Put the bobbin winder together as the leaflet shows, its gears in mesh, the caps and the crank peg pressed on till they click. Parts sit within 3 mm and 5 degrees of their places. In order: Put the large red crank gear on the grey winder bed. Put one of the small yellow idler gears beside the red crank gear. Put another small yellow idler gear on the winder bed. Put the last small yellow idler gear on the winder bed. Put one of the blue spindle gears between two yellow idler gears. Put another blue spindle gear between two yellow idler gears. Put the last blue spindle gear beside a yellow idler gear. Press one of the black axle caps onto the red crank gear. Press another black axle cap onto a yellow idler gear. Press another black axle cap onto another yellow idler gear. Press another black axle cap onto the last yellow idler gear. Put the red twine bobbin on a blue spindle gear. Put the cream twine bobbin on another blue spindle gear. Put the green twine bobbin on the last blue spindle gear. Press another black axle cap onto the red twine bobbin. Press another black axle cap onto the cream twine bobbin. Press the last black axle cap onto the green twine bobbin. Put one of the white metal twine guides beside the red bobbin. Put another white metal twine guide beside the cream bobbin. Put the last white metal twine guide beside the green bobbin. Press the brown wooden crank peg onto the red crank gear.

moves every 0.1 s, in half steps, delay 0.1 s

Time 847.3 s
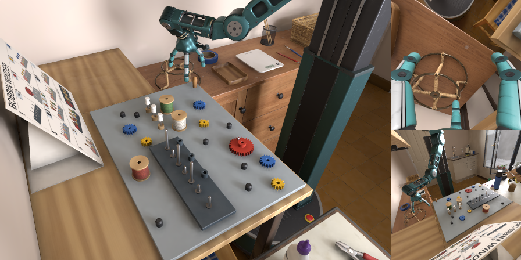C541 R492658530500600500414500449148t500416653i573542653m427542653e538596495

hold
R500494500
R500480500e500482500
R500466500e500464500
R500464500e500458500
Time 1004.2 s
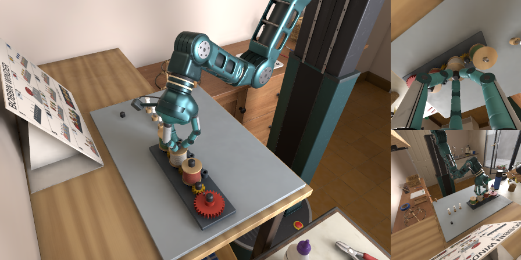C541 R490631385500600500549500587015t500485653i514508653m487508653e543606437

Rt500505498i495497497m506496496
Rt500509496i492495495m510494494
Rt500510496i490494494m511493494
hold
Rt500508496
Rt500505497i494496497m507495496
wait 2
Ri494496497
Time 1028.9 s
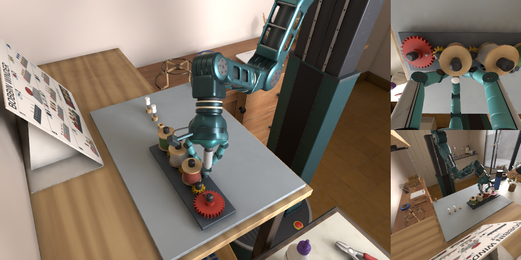C541 R508640376499600499499501600027t500478652i519511652m481511652e550609437

R493426510
R480418528
R465436552501500498500
R450470576
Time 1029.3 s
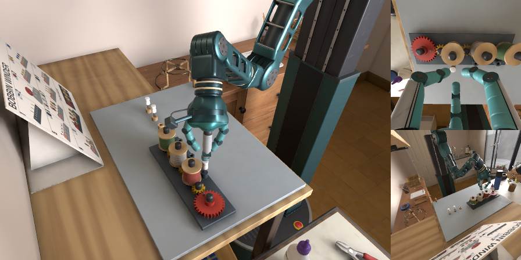C541 R505625379498600499499501600027t500478652i519511652m481511653e544606435

R440496593501502498500
R438508597501504498500
R438512597503504499500
R441514596503504499500
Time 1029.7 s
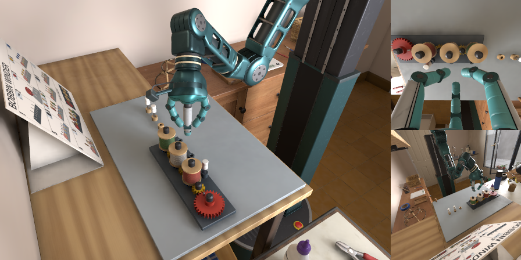C541 R493624399500600499500501600027t500478652i519511652m481511653e538606444

R440516593502504501500
R440520593502504501500
R439522595500504500500
R440524593
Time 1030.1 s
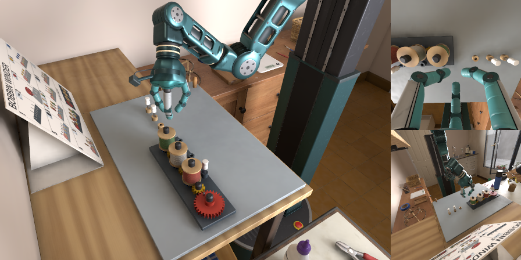C541 R480628419500600499503501600027t500478652i519511652m481511653e534605452

R444526589502502501500
R452526577
R463524556502502501500
R482522529
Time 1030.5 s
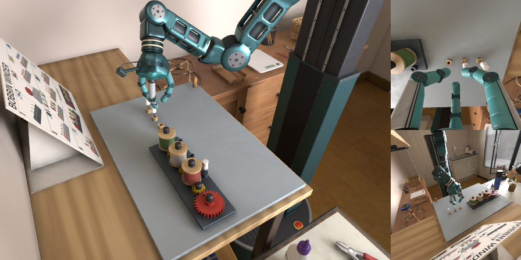C541 R469633437500600499505501600027t500478652i519511652m481511653e529603459

R493516510
hold
hold
hold
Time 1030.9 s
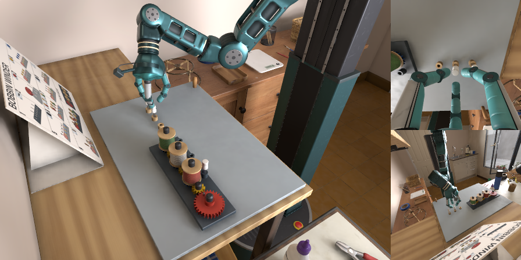C541 R467636439500600500505500600027t500478652i519511652m481511653e529603460

hold
hold
R500524500
R500544500
R503540499
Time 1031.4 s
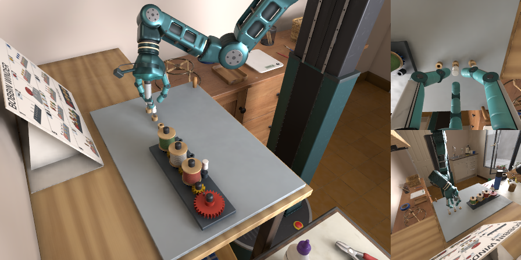C541 R467639439500600500505500600027t500478652i519511652m481511653e530604460

R500520500
R500506500
hold
hold
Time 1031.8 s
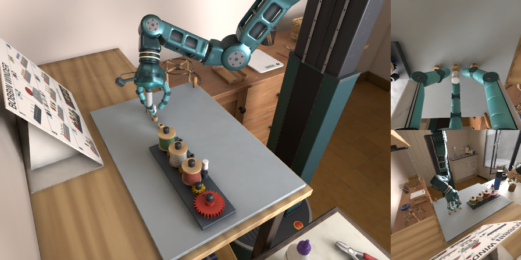C541 R467643439500600500505500600027t500478652i519511652m481511653e531605460

Rt500504500i497498500m504497500
hold
Rt500504501i497498501m505497500
Rt500504500i496498500m505497499
Rt500505500i496498500m504497500
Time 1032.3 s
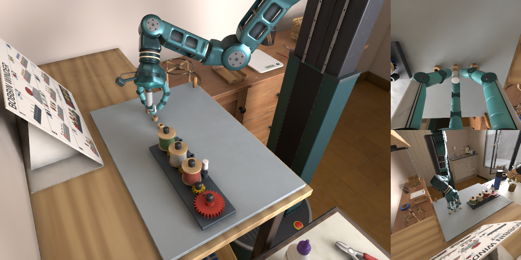C541 R467643439500600500505500600019t500482653i516509653m485509653e531605460

Rt500502499i498499499m502499499
Rt500505498i494497497m506497497
Rt500507497i491495495m509495495
R501484498t500508497i490494495m510494495
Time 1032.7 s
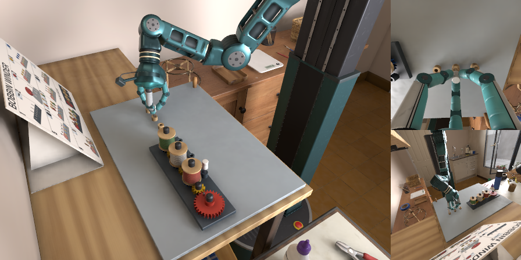C541 R467643439500600500505500600011t500486652i513507652m488507652e531605460

R501452498t500507497
R514436478
R536442446
R554460419501498498500
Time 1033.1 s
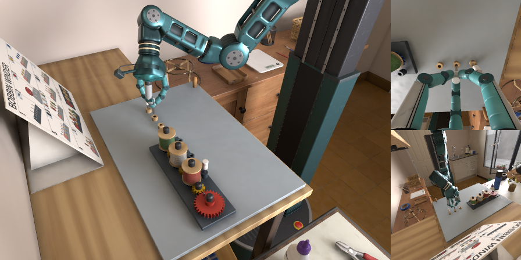C541 R469633436499600500505500600010t500487652i512507651m489506652e530604457

R560472407
R561482405500496500500
R561488405
R563494406498496499500
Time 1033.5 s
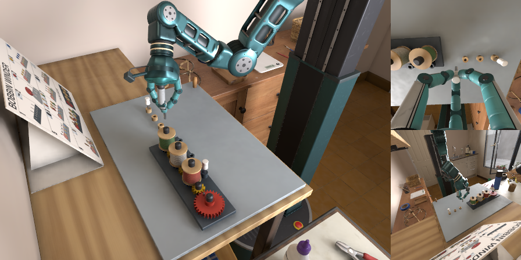C541 R482628416499600500503500600009t500487652i512507652m490506651e536606449

R564496404499496497500
R559500410500496500500
R550504419500496500500
R538510440
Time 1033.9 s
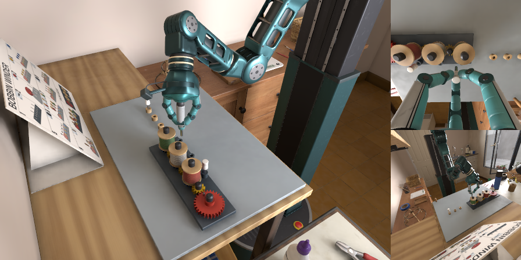C541 R495627397500600501500499600009t500487652i512507652m490506651e542607441

R521514468498498499500
R507514490
hold
R500502500
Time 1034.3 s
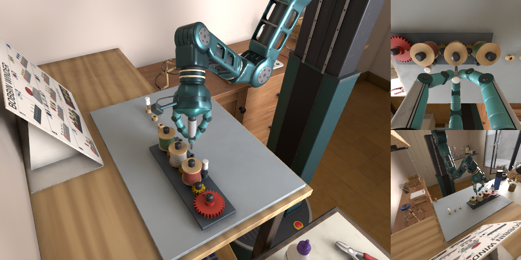C541 R499630391500600500499500600009t500487652i512507652m490506651e544608440

hold
hold
hold
hold
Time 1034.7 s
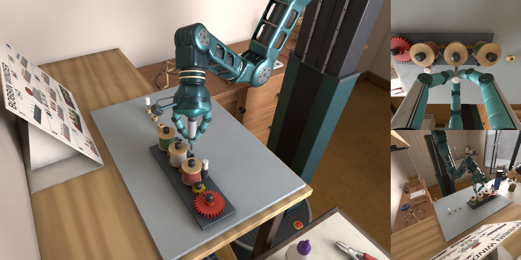C541 R499630390500600500499500600009t500487652i512507652m490506651e544608440

hold
R502518501497500501500
R504534502
R504532502t500507496i491494495m507496496
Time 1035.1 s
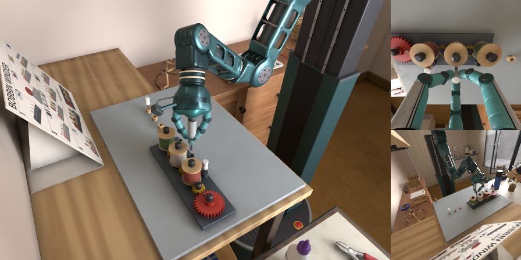C541 R499633391500600499499501600009t500487652i512507652m490506651e546609442

R502522501
R500522500
R500526500i491493495
R500518500i491493495
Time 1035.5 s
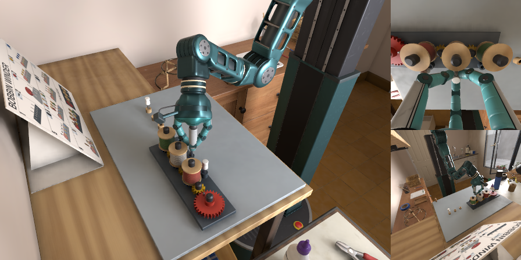C541 R499638391500600499499501600009t500487651i512507652m490506651e548610443

Ri491493495
Ri491493495
Ri491493495
Rt500505498i493495496m506497497
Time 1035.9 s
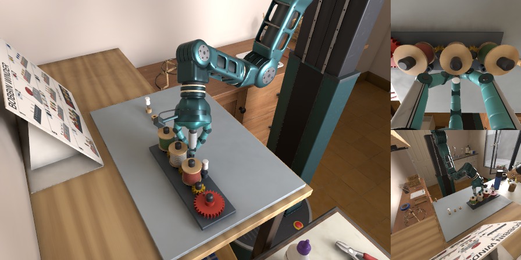C541 R499639391500600499499501600009t500487651i512507652m490506651e548610443

Rt500502499i498498499m502499499
Rt500499500i501500500m499500500
Rt500499500i501501500m499501500
Rt500498500i502501500m498501500
Rt500498500i502501500m498501500
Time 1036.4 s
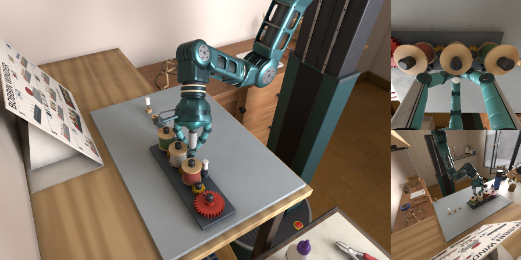C541 R499639391500600499499501600013t500486652i514508652m488507652e548610443

Rt500494500i505503500m494503500
Rt500494500m494503500
hold
Rm497502501
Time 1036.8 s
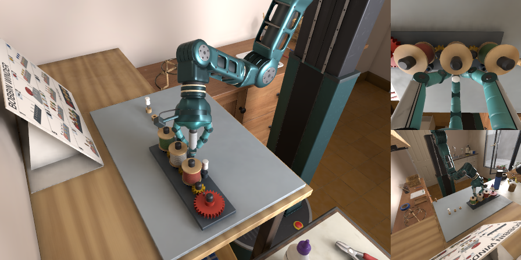C541 R499639391500600499499501600024t500480652i518510652m483510652e548610443

R500496500t500499501
R500470500
R498442504
R486430520500502500500
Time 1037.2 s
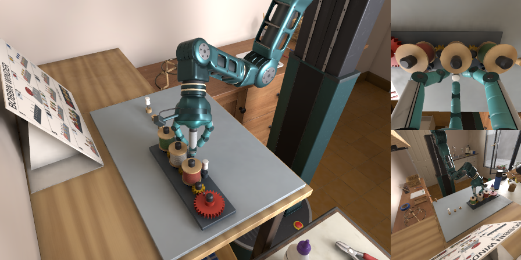C541 R499635391500600499499501600027t500478653i519511652m481511653e546609442

R473434540500504500500
R458458564500504500500
R447486582501506498500
R443502591503508499500
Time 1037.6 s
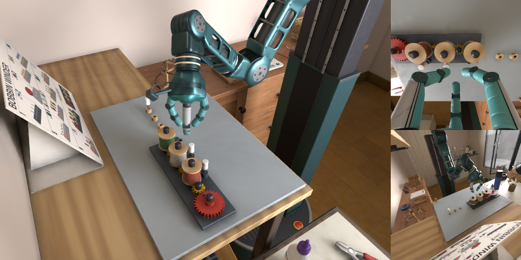C541 R493624401499600498502502600027t500478653i519511652m481511653e539607445

R443506591503508499500
R444510589503506499500
R443514586500506500500
R443516586500506500500
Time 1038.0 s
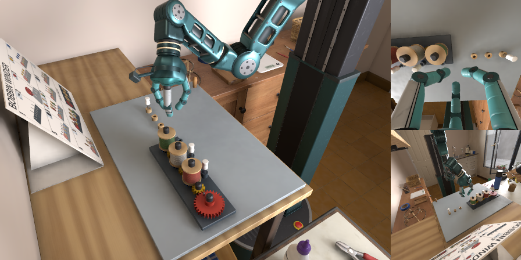C541 R480626420500600499507501600027t500478653i519511652m481511653e534605453

R443518586502506501500
R444520589
R445522587502504501500
R452522577
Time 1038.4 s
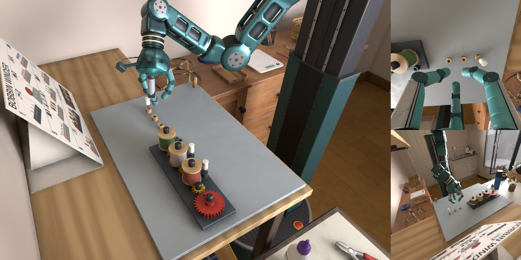C541 R468630438500600499510501599027t500478653i519511652m481511653e528602460

R461522561
R476522538502502501500
R488518517
R496510505
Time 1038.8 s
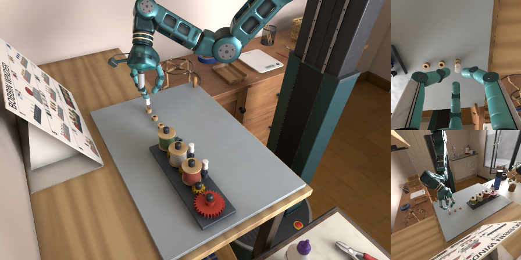C541 R461635450500600500512500599027t500478653i519511652m481511653e525600464

hold
hold
hold
hold
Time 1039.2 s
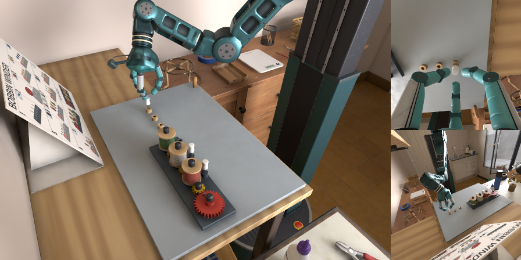C541 R461635450500600500512500599027t500478653i519511652m481511653e525601464

R501524498
R501546498
R503542499
R500520500
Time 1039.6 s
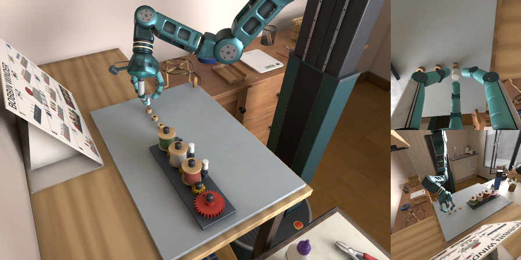C541 R461642450500600500512500599027t500478653i519511652m481511653e527602464

hold
hold
hold
Rt500506500i496498501m504497500
Ri492495501
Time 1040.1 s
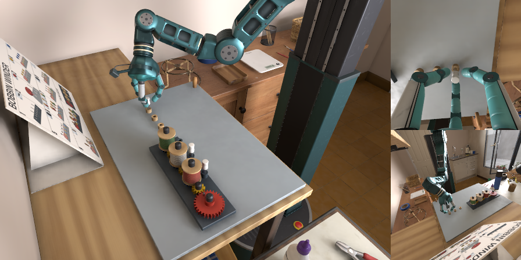C541 R461643450500600500512500599026t500479653i519511652m482511653e527602464

Rt500506500i496498500m505497500
Rt500505500i495497500m505497500
Rt500503499i496498498m503498499
Rt500506497i492495496m507496496
